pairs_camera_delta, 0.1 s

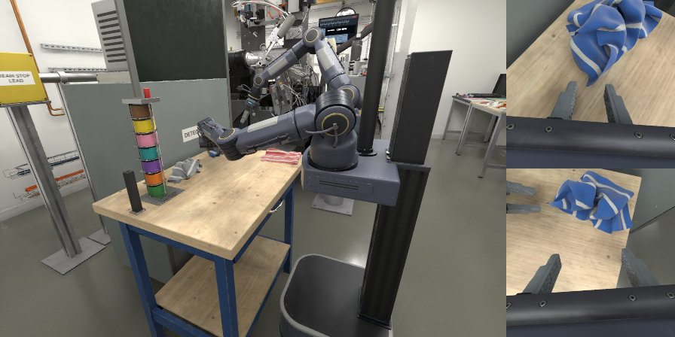R -50 -278 1313, -40 82 41, 15 -38 91, 80. L -218 -96 1265, -3 43 90, 100 -5 5, 36. Base. Camera 1247, -3 -93 -37

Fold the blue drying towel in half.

R: position x=+0 y=+0 z=+0 rotation rx=+0.0 ry=+0.1 rz=+0.0 | L: position x=+0 y=+6 z=+13 grip=-1 | base forward=+0 left=+0 turn_left=+0.0
